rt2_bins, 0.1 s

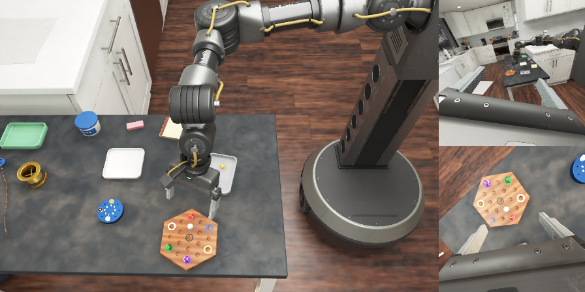R 428 -705 78, 30 -15 -94, -44 -90 0, 110. L 459 36 413, -7 -99 -7, -91 10 -41, 110. Camera 799 -595 875, -56 -5 -83, -3 100 -4

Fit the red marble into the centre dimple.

0 128 127 125 128 128 126 93 128 128 128 128 128 128 0
